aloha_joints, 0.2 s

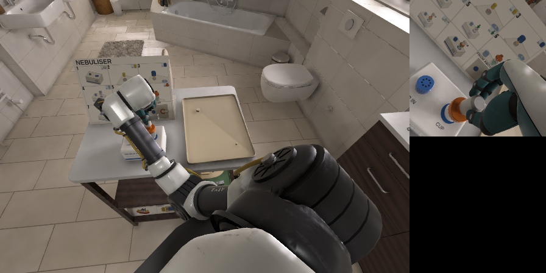R joints 27 -4 101 -20 -94 21, 532 -257 195, 0 0 -100, 88 -47 0, 18, tips 14 29 124, 23 62 125, 4 64 125, -11 43 56, -22 41 51. Torso joints 455. Base. Head -47 52. Camera 43 -58 700, 42 -45 -79, -73 -68 0
[0.465, -0.070, 1.767, -0.355, -1.635, 0.370, 0.19, 0.014, 0.029, 0.124, 0.023, 0.062, 0.125, 0.004, 0.064, 0.125, -0.011, 0.043, 0.056, -0.022, 0.041, 0.051, 0.455, 0.000, 0.000, 0.000, -0.820, 0.906]

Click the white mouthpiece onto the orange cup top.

[0.455, -0.069, 1.761, -0.353, -1.618, 0.376, 0.03, 0.016, 0.065, 0.108, 0.021, 0.044, 0.117, 0.005, 0.044, 0.116, -0.011, 0.043, 0.055, -0.021, 0.040, 0.052, 0.455, 0.000, 0.000, 0.000, -0.819, 0.906]
